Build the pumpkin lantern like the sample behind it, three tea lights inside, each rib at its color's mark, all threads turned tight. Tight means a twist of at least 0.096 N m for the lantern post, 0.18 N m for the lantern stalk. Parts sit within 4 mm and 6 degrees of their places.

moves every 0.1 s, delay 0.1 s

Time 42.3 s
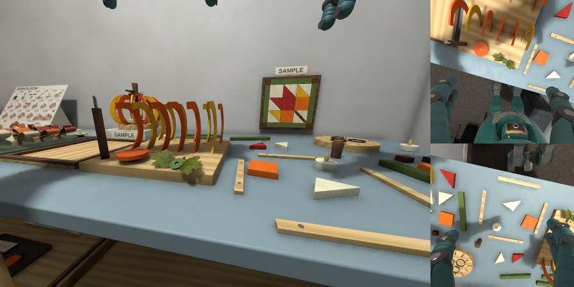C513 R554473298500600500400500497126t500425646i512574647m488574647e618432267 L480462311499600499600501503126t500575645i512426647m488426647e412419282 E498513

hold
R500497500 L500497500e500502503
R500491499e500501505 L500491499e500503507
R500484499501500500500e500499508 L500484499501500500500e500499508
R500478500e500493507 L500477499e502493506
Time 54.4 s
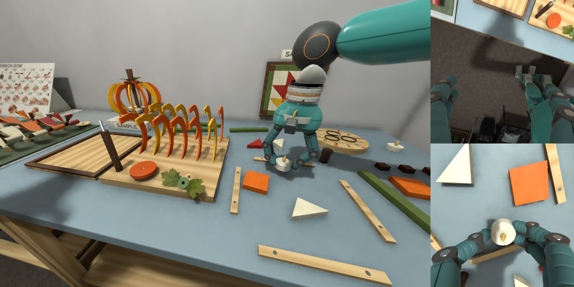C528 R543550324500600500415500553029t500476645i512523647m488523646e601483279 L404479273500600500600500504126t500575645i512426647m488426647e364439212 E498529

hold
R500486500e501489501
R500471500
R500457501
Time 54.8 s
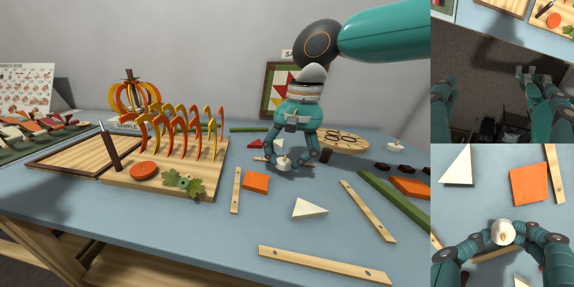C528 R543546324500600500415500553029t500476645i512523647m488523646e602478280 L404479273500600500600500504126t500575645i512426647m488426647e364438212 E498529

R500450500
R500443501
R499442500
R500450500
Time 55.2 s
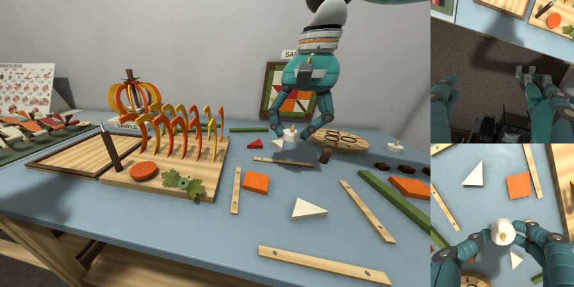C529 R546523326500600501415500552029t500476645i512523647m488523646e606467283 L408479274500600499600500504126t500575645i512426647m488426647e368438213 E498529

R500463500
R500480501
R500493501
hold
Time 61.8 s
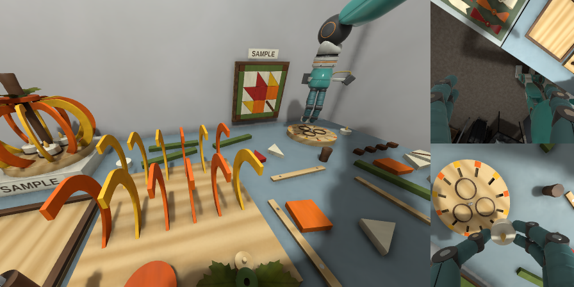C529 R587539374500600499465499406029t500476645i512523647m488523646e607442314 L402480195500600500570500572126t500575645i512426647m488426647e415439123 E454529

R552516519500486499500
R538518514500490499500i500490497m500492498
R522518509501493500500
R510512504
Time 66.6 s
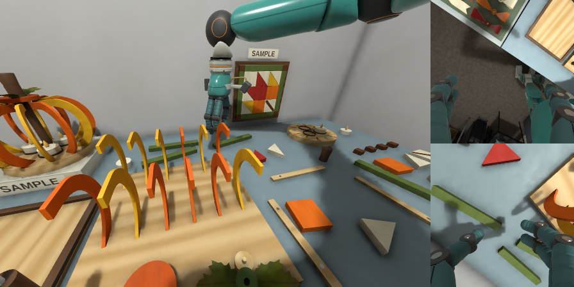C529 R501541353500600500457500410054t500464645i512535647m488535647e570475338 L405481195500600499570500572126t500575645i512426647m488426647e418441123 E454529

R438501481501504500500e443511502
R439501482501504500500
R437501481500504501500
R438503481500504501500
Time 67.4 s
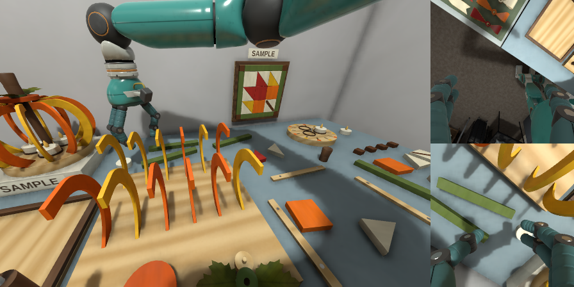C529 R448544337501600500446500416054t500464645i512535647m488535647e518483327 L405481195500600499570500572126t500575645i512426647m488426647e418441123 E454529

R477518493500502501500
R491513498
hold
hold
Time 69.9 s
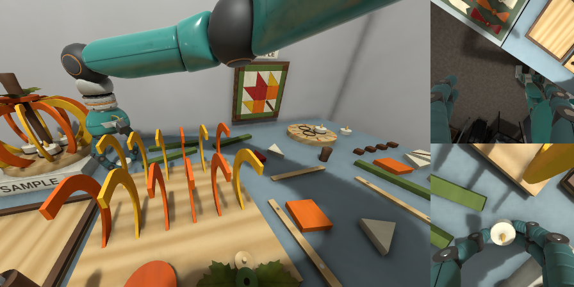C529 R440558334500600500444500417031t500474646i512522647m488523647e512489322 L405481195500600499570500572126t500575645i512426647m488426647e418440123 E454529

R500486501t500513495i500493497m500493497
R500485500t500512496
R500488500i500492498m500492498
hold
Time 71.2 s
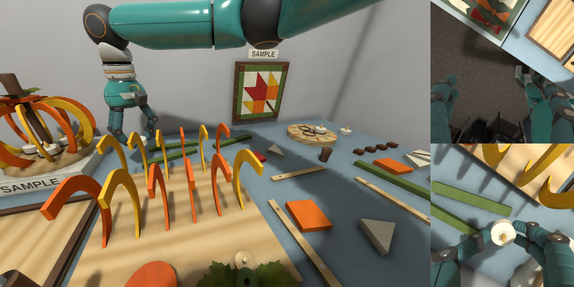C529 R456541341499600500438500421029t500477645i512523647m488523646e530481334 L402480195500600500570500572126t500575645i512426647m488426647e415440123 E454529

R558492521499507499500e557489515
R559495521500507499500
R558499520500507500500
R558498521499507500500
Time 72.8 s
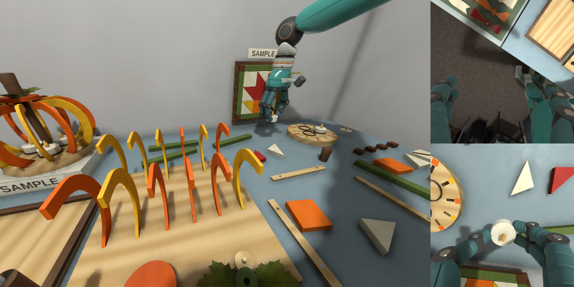C529 R561539377499600499411499454029t500477645i512523647m488523646e604454323 L405481195500600500570500572126t500575645i512426647m488426647e418441123 E454529

R558505521500507499500
R559507521500507500500
R555510520501507500500
R549513517501506500500
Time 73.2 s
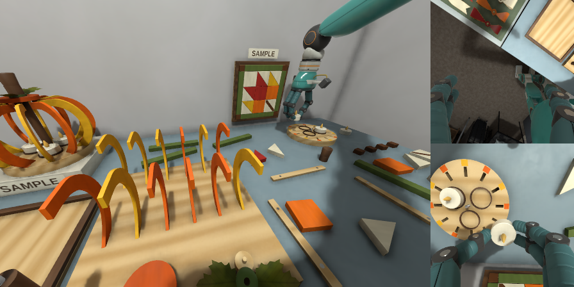C529 R585542387499600500407499464029t500477645i512523647m488523646e607454322 L405481195500600500570500572126t500575645i512426647m488426647e418441123 E454529

R536516513500504500500
R521517508500502499500
R509512503500501499500
hold
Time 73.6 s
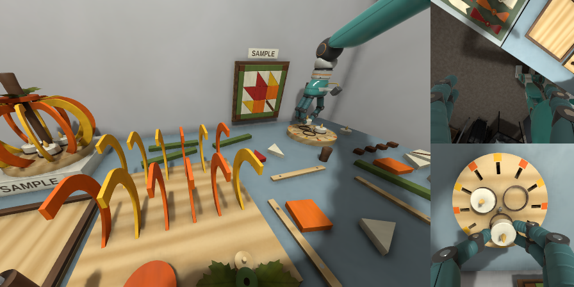C529 R596548391499600500405499468029t500477645i512523647m488523646e606460323 L405481195500600499570500572126t500575645i512426647m488426647e418441123 E454529

hold
hold
R500505500
R500511500500500501500
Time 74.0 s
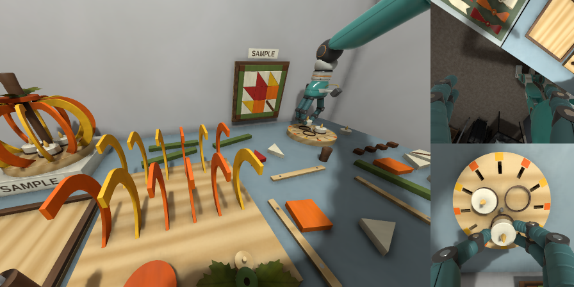C529 R596549391499600500405499468029t500477645i512523647m488523646e606461323 L405481195500600500570500572126t500575645i512426647m488426647e418440123 E454529

R500511500
R500507500
R500504500
R500504500
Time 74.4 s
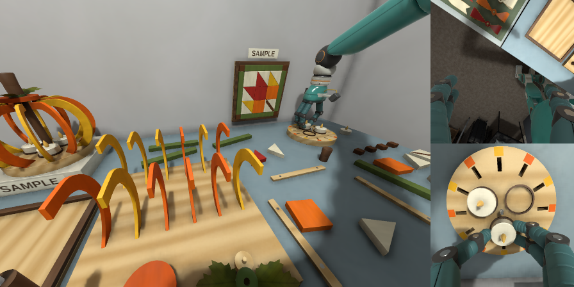C529 R596552390498600500405498468029t500477645i512523647m488523646e606463324 L405481195500600499570500572126t500575645i512426647m488426647e418440123 E454529

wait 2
Rt500507498i500493498m500493498
Rt500503499i500498499m500498499
R500500500t500499500i500501500m500501500
Rt500498500i500502500m500502500
Rt500497500i500503500m500503500
Rt500496500i500504500m500504500
Rt500489500i500511500m500510500
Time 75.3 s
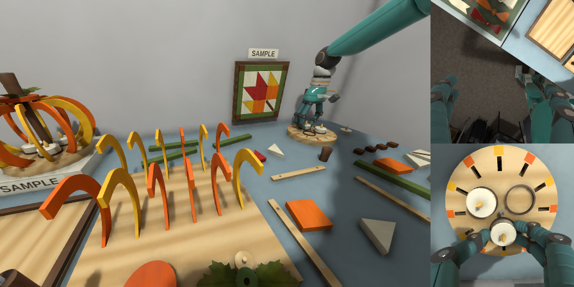C529 R596553391498600500405498468035t500474645i512525647m488526646e606463324 L405481195500600499570500572126t500575645i512426647m488426647e418440123 E454529

hold
Ri500507500
hold
hold
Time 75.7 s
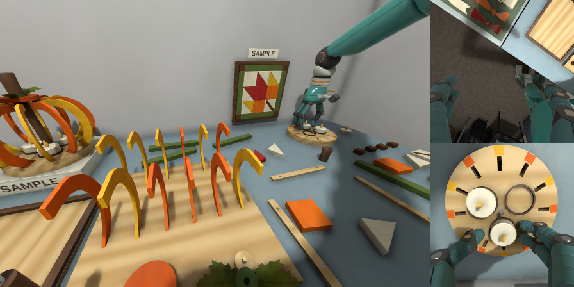C529 R596553391498600500405498468054t500464645i512535647m488535646e606463324 L405481195500600499570500572126t500575645i512426647m488426647e418441123 E454529

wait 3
Rt500500501
R500498500
R500494500
R500481500
R500468500
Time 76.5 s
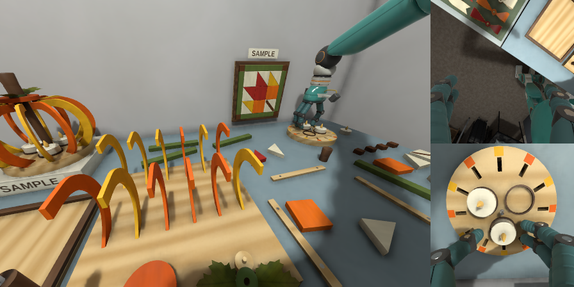C529 R596551390498600500405498468054t500464646i512535647m488535646e606461323 L405481195500600499570500572126t500575645i512426647m488426647e418441123 E454529

R500460500
R500461500
R501475500
hold
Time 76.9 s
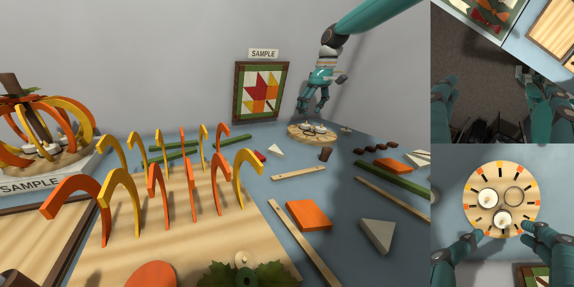C529 R596535391498600500405498468054t500464646i512535647m488535646e607453321 L405481195500600500570500572126t500575645i512426647m488426647e418440123 E454529

hold
hold
hold
hold
B498498500
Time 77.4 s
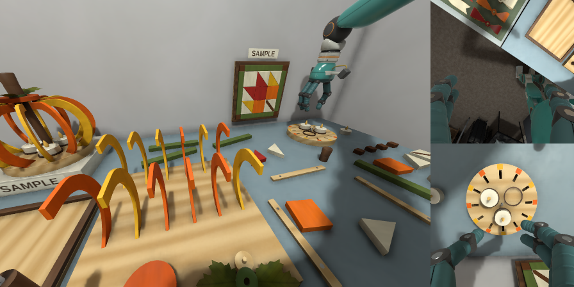C529 R597534390498600500405498468054t500464646i512535647m488535646e607453321 L405481195500600499570500572126t500575645i512426647m488426647e418440123 E454529

B493492500
B487484500
B481477501
B477472501
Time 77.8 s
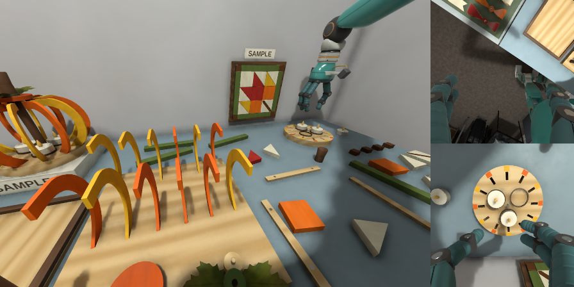C528 R596532390498600500405498467054t500464646i512535647m488535646e608451320 L406479193500600500569500572126t500575645i512426647m488426647e419438122 E454529

B474469501
R500500500 B474469501
B477472501
B482478500
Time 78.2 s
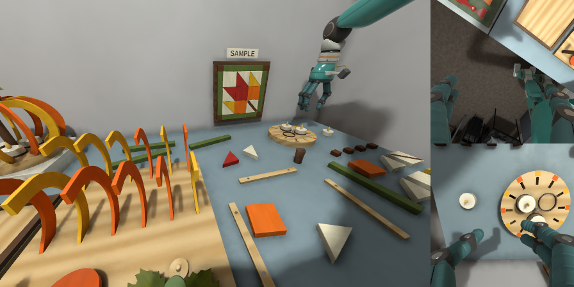C529 R597533391498600500406498467054t500464646i512535647m488535646e608451321 L407479194500600500569500572126t500575645i512426647m488426647e420439123 E454529

B487485500
B494493500
hold
hold
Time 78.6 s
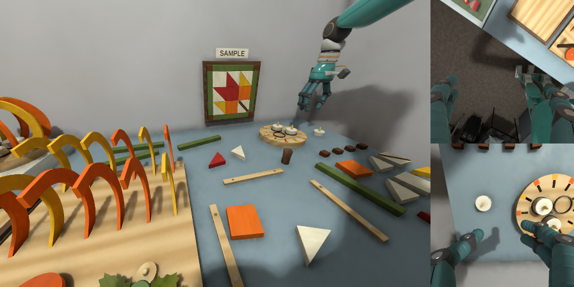C528 R595532387498600500405498469054t500464646i512535647m488535646e604451318 L400479194500600499570500571126t500575645i512426647m488426647e412438123 E454529

hold
hold
hold
hold
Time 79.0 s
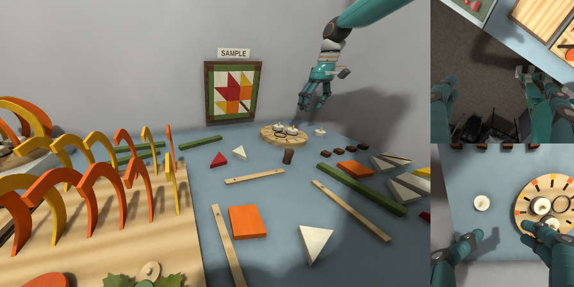C528 R595532387498600500405498469054t500464646i512535647m488535646e605451317 L401479194500600499570500571126t500575645i512426647m488426647e413438123 E454529

hold
R511508496
R523517491500501499500
R531521487500503499500
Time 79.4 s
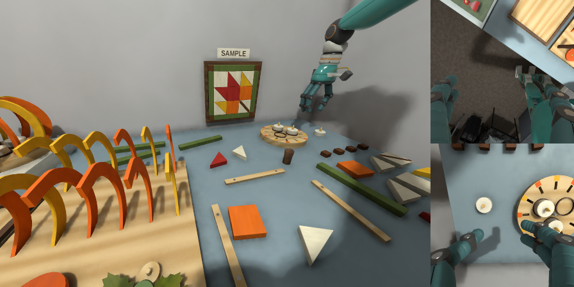C528 R600536386499600500405499470054t500464646i512535647m488535646e606450317 L401479194500600499570500571126t500575645i512426647m488426647e413438123 E454529

R533521486501504499500
R523523490
R510524496500501499500
R503516499
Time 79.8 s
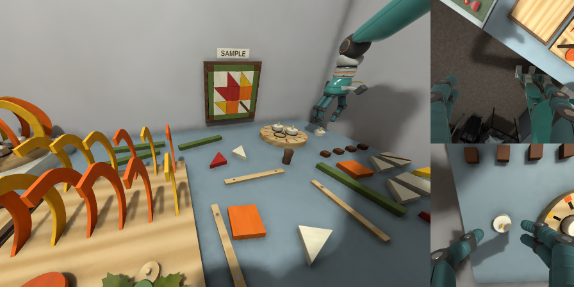C528 R609546382500600500404500473054t500464646i512535647m488535646e607452316 L401479194500600500570500571126t500575645i512426647m488426647e413438123 E454529

hold
R500500500
hold
hold
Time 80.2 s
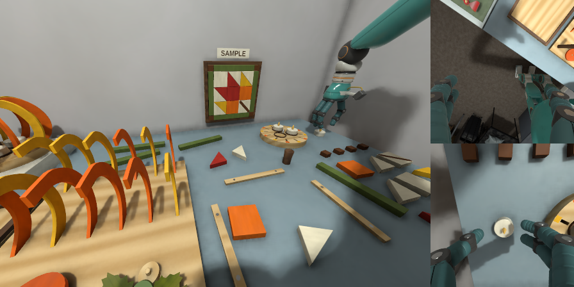C528 R610547381500600500404500474054t500464646i512535647m488535646e607453316 L401479194500600500570500571126t500575645i512426647m488426647e413438123 E454529

hold
R498501504
R496501507
R497501505
hold
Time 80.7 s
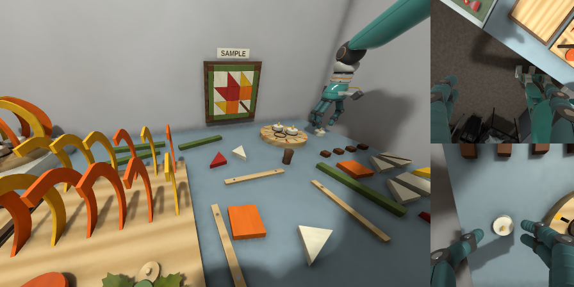C528 R608547383500600500404500474054t500464646i512535647m488535646e606455317 L401479194500600499570500571126t500575645i512426647m488426647e413438123 E454529

hold
R500510500
R500519500500500501500
R501520500
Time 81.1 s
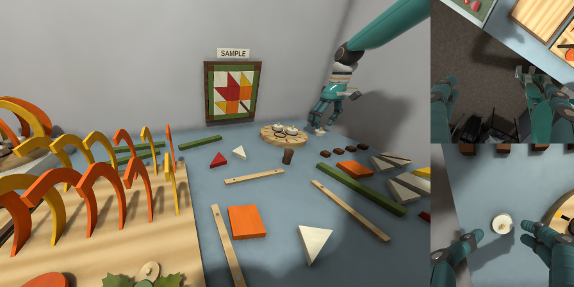C528 R608550383500600500404500474054t500464646i512535647m488535646e606458318 L401479194500600500570500571126t500575645i512426647m488426647e413438123 E454529

R501515500
R500508500
hold
hold
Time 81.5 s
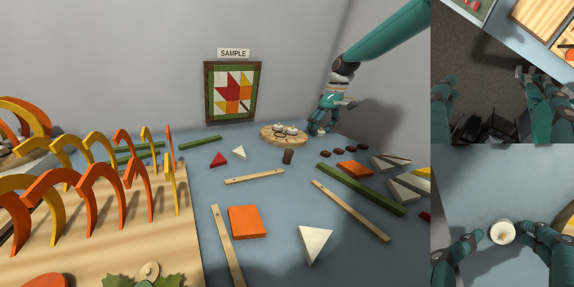C528 R609555383499600500404499474054t500464646i512535647m488535646e606461319 L401479194500600500570500571126t500575645i512426647m488426647e413438123 E454529

R500501500t500505500i500496500m500496500
R500502500i500495500m500495500
Rt500505500i500495500
Rt500506500i500495500m500495500
Rt500506500i500495500m500495500
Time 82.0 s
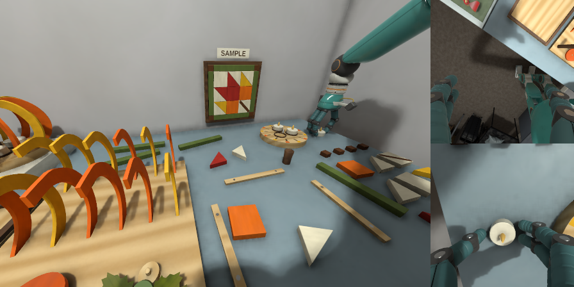C528 R609556383499600500404499474045t500468646i512531647m488531646e606461319 L401479194500600499570500571126t500575645i512426647m488426647e413438123 E454529

Rt500506500i500495500m500495500
Rt500506500i500495500m500495500
Rt500506500i500495500m500495500
Rt500506500i500495500m500495500
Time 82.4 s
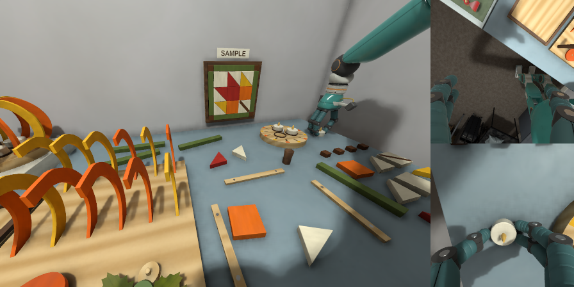C528 R609556383499600500404499474033t500475646i512525647m488525646e606461319 L401479194500600499570500571126t500575645i512426647m488426647e413438123 E454529

R500499500t500503499i500498500m500499500
R500496500t500507498i500496499m500496499
R500492500t500511496i500492498m500493498
R500487500t500512495i500491497m500491497
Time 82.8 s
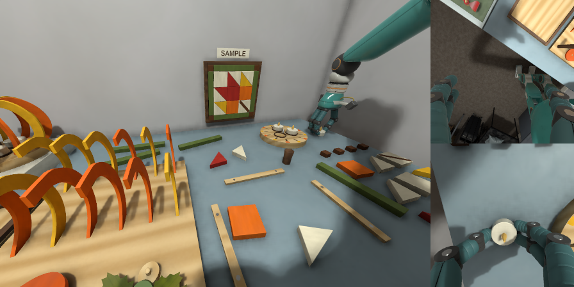C528 R609554383499600500404499474030t500477646i512525647m488525647e606460319 L401479194500600499570500571126t500575645i512426647m488426647e413438123 E454529

R500484500t500512496i500490497m500490497
R500488500
Ri500490497
hold
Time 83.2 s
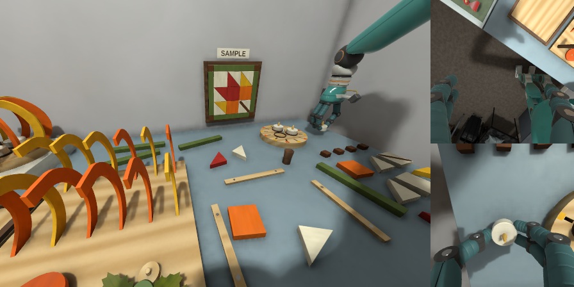C528 R609550383499600500404499474029t500478645i512524647m488524646e606456318 L401479194500600499570500571126t500575645i512426647m488426647e413438123 E454529

hold
R497490499500503500500
R491480498500506500500
R476478494500515500500
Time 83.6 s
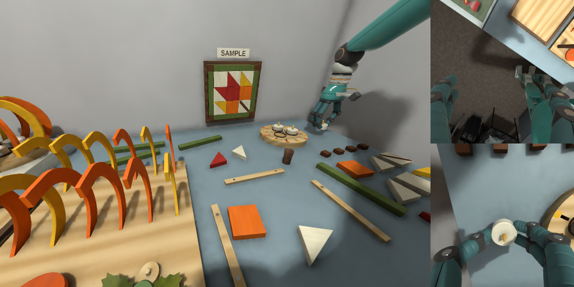C528 R607545383499600500402499478029t500478645i512524647m488524646e607453317 L401479194500600499570500571126t500575645i512426647m488426647e413438123 E454529

R462483489500524500500
R453486486500529501500
R449488486500532501500
R447493485499534501500
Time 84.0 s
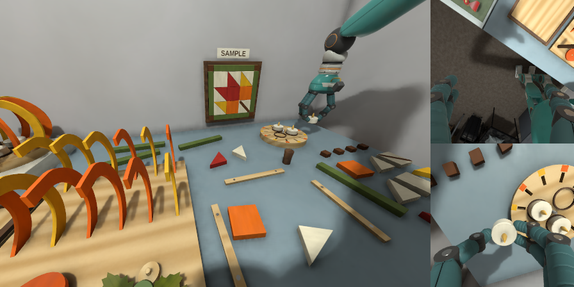C528 R588539378499600501402499518029t500478645i512524647m488524646e606445314 L401479194500600499570500571126t500575645i512426647m488426647e413438123 E454529

R447499486499534501500
R451507487500532501500
R457512488500528501500
R470516492500519502500
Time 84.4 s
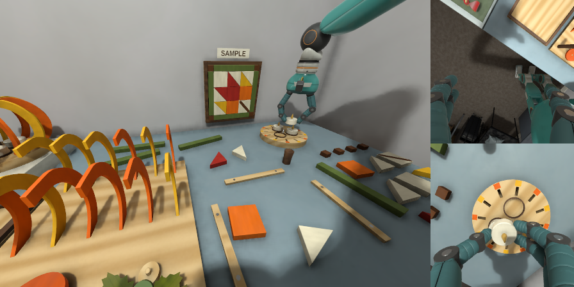C528 R567541372498600501420498560029t500478645i512524647m488524646e605449317 L401479194500600499570500571126t500575645i512426647m488426647e413438123 E454529

R485518496500510501500
R495512498500505501500
hold
R500500500500500500500
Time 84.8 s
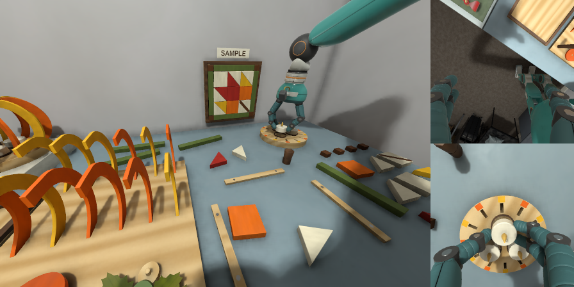C528 R563546371497600501427497568029t500478645i512524647m488524646e604452318 L401479194500600499570500571126t500575645i512426647m488426647e413438123 E454529

hold
R500500501
R500501501
R500505500
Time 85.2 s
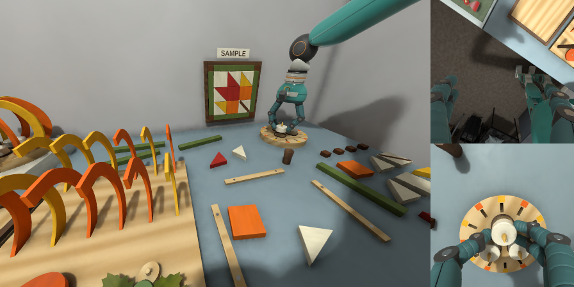C528 R563546371497600501426497568029t500478645i512524647m488524646e604453319 L401479194500600499570500571126t500575645i512426647m488426647e413438123 E454529

R501510500
R501510500
R500507500
R500505500
